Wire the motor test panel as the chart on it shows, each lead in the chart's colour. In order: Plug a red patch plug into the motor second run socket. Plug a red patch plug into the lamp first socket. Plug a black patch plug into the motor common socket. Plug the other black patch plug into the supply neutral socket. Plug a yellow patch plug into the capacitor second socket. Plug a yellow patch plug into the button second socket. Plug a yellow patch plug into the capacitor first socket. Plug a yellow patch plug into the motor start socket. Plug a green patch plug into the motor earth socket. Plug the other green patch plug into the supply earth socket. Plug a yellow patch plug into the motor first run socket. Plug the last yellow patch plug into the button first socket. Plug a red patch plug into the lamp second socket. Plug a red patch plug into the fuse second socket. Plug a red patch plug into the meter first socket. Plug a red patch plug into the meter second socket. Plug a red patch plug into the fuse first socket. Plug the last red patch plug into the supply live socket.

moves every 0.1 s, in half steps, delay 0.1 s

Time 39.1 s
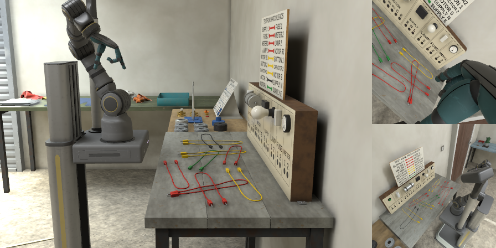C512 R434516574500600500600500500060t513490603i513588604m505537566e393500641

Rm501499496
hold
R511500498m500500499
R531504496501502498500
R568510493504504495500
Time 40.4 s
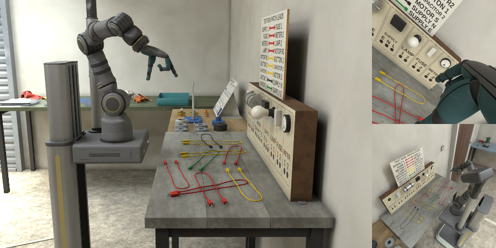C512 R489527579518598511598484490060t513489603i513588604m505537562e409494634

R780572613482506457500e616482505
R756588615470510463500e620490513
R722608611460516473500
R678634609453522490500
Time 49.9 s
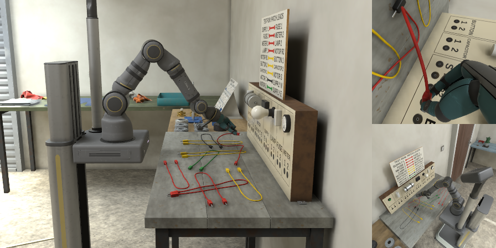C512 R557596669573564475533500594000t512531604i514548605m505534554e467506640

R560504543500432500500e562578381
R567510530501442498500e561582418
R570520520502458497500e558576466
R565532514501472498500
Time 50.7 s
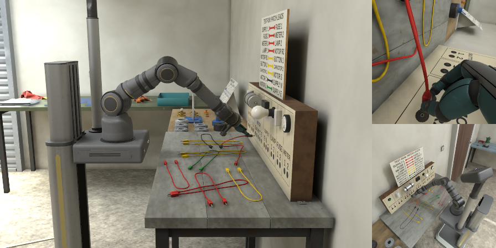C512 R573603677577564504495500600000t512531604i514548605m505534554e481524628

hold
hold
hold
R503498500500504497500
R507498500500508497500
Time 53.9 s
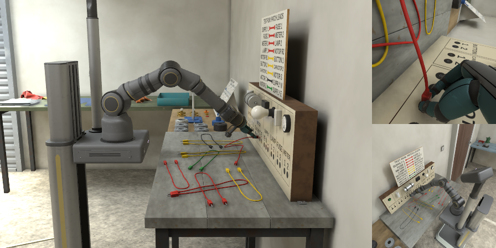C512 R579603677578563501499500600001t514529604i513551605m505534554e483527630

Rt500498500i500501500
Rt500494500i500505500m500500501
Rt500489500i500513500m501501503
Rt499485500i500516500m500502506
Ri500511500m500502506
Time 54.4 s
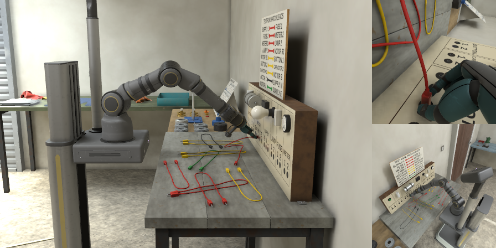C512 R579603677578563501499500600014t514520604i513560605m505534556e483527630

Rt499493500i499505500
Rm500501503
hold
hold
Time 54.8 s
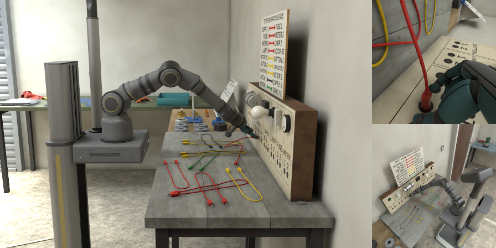C512 R579603677578563501499500600028t513511604i512568605m505536562e483527630

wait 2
R496496499
R478486496
R454470491
R422458474
R402452454500502500500
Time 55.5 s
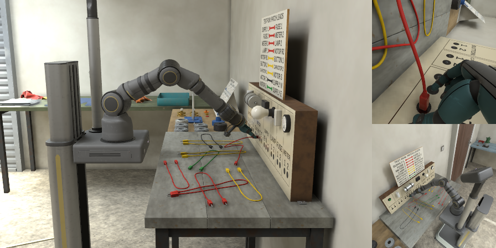C512 R576601677578563501499500600028t513511604i512568605m505536562e480522628

R404464431500514503500
R420480417501530506500
R444498421502552511500
R466508432502568514500
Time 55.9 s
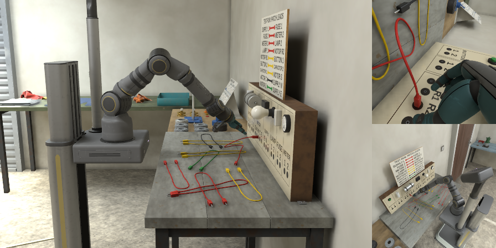C512 R562596667577563495507500600028t513511604i512568605m505536562e470511624

R479510444504580515500
R487510450505586516500
R490506453506590515500
R492506457509592514500
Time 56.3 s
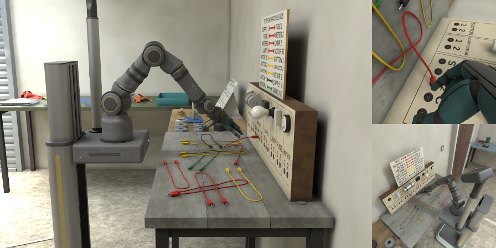C512 R558598658565570468544500590028t513511604i512568605m505536562e466505637

R493506460510592513500
R494508461512592511500
R497506468510580507500
R498504476509566504500
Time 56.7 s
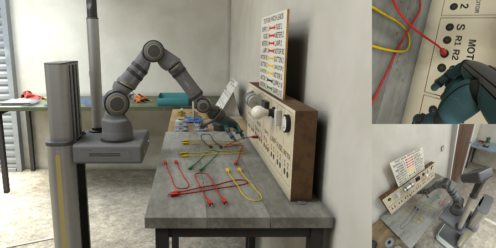C512 R556600650539576447580501560028t513511604i512568605m505536562e464507657

R499502482509552502500
R498510479508546503500
R502508481508546499500
R506504482510554497500
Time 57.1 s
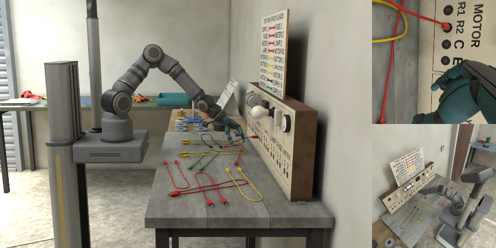C512 R554603646519579442594503535028t513511604i512568605m505536562e461517678

R508498483511564496500
R504508475511574496500
R498524466511578498500
R496542459510568497500
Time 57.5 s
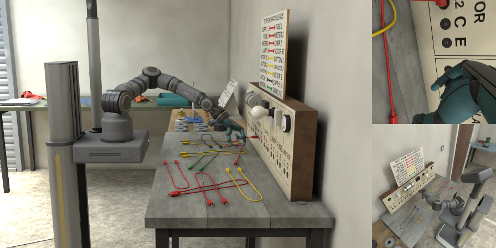C512 R555604644502583444600501505028t513511604i512568605m505536562e459546696

R493548460507552498500
R494538471
R496522482
hold
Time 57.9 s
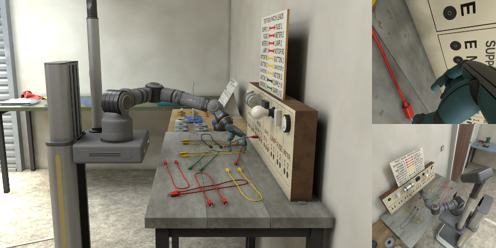C512 R553610639488585448598500478028t513511604i512568605m505536562e461556695

hold
hold
R501502496t500501500
R499506492492502501500t500506500i500494500e500524500
R498512486482502504500i500490500
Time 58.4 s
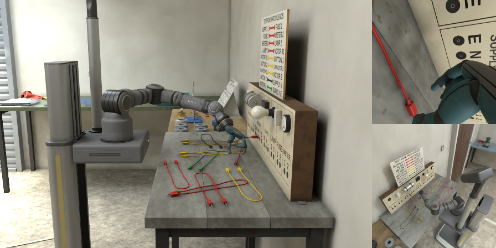C512 R553611638488585448597500477028t513511604i512568605m505536562e462556695

R498518483472504507500i501495500
R497524480466504509500t500504500i500495500
R497530480460504510500t500504500
R497534480459504512500t500504500
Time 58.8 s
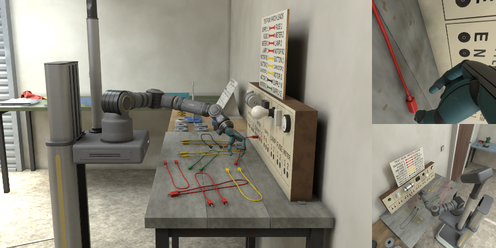C512 R553614636484577438597500475018t513517604i513560606m505536562e461566695

R498540483467504508500t500503499i501495499
R496540485478502506500t501512497i502487496m500500498e502542487
R498532489488502503500t500502500i500497500m501500500
Rt500506499i500494499m500500499
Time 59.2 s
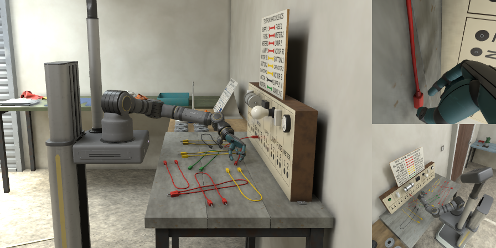C512 R552619633480564426596500473005t514525603i514551604m505536561e461574693

Rt499495502i499507502m500500501
R500502497t499496501
hold
hold
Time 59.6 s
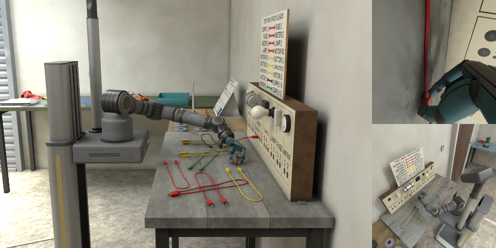C512 R552621632479563425596500473011t513522604i513556605m505536562e462575692

Rt500506500i500495500
Rt500506500
Ri500494500
Rt500505500i500494500
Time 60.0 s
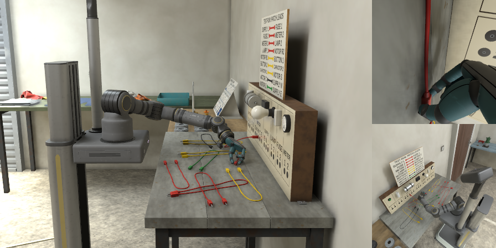C512 R552621632479563425596500473005t513527604i513552606m505536562e462575692

Rt500504500i500494500
Rt500501500
Rt501511496i502487495m500500499
Rt503523490i505476488m500500497
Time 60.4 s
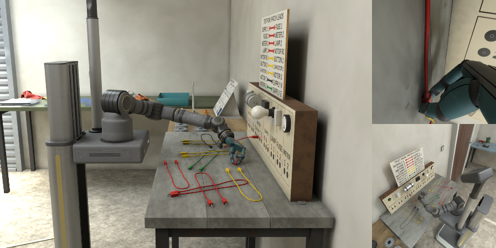C512 R552621632479563425596500473002t513528605i513548606m505536562e462575692

Rt504532483i506470481
Ri506472483m500500497
Rt504532483i506470482m500500497
Rt505531484i506470482
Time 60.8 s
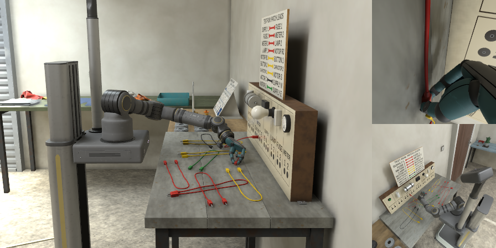C512 R552621632479563425596500473000t512530604i514548605m505536559e462575692

Rt505530484m500500497
hold
hold
Rm499497498
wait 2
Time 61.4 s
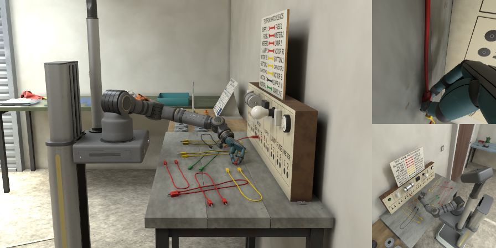C512 R552621632479563425596500473000t512530604i514548605m505535555e462575692

hold
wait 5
R500478497500492500500
R501456496500484500500
R499434492503464500500
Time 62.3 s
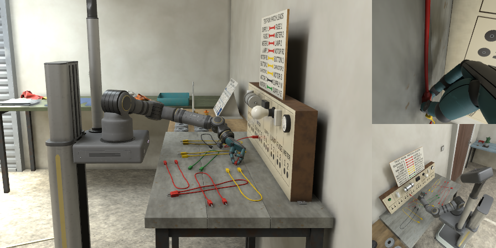C512 R552620632479563425596500474000t512530604i514548605m504534554e461575692

R497428488503446500500
R493436482502438501500
R490450477500438500500
R489460472497444500500
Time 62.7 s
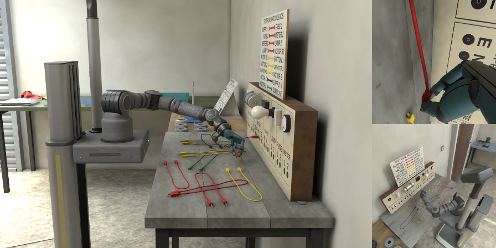C512 R553610631499564423600500499000t512530604i514548605m504534554e459552697

R491466466497442500500
R495464464498434499500
R500462463501424498500
R508458463504414495500e520362277
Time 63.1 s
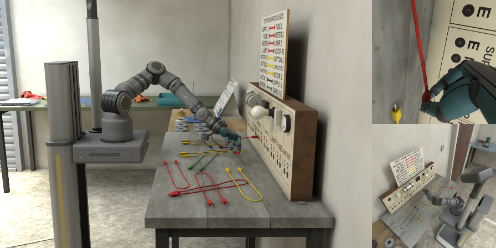C512 R551607624520563425596503528000t512530604i514548605m504534554e466518674

R510460460505410494500
R508468453505410496500
R505476446504410498500
R509484442504410501500
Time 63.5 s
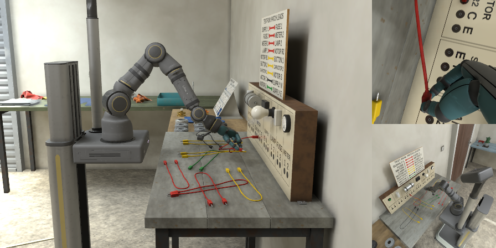C512 R553601619552563442574500567000t512530604i514548605m504534554e468507646

R516492439503410502500
R526502439502412504500e551556416
R538508443501412506500
R549514452501412506500
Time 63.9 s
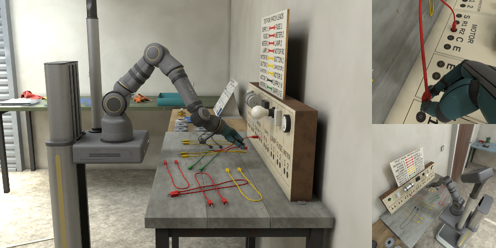C512 R558599612573563471537499593000t512530604i514548605m504534554e473513632

R560520463499420504500
R568524473499436504500
R565524484499456504500
R553518492499474502500
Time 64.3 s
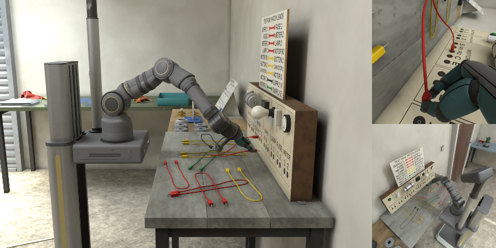C512 R567601607576564501499500600000t512530604i514548605m504534554e483530622

R537510498
hold
hold
hold
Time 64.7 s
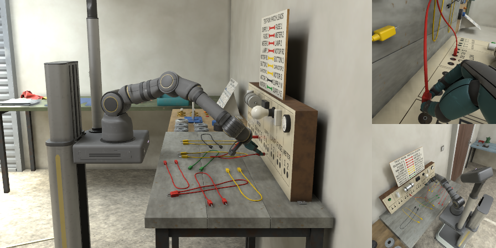C512 R572603607576565507490500600000t512530604i514548605m504534554e485537620

hold
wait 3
R504498501500508500500
R507498500500516500500
R509498502
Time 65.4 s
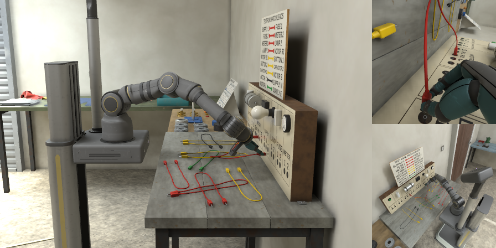C512 R573603607576565507491500600000t512530604i514548605m504534554e485537620

R509498502
R510500500
R511500498500502500500
R513500500
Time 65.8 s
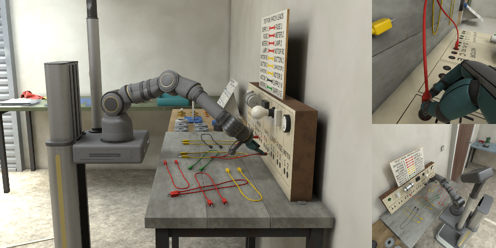C512 R574603607576565502497500600000t512530604i514548605m504534554e485536621

R516498499
R518498499
R520500497
R522500497
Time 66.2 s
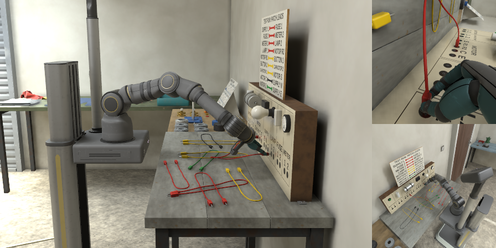C512 R576603607576565502498500600000t513530604i514548605m504534554e485537621

R524502495
R525500494
R525502494
hold
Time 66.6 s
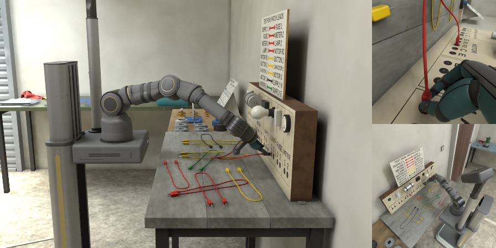C512 R578603607576565502497500600000t514531604i514549606m504534554e486541620

hold
hold
hold
R514502495
hold
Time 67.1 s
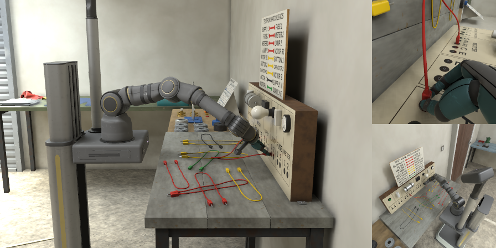C512 R579603607576565502497500600000t515532603i514550606m504534554e486542619

hold
R507500498
R499500502
R497500500
hold
R500500500
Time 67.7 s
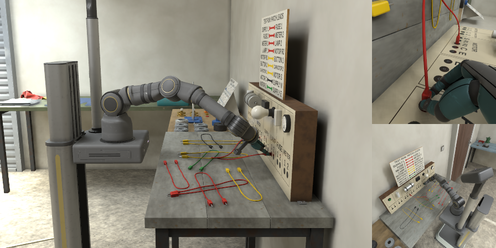C512 R579603607576565502498500600000t514532603i514550606m504534554e486541620

hold
hold
hold
Rt502515494i503482493
Rt500501500i500499500
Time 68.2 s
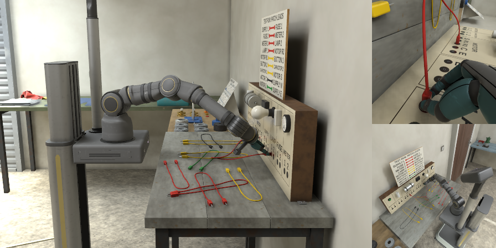C512 R579603607576565502498500600000t514532603i514549606m504534554e486540620

Rt500499500i499501500
Rt500499500i499501500
Rt500498499i499501499
Rt500498499i499502499
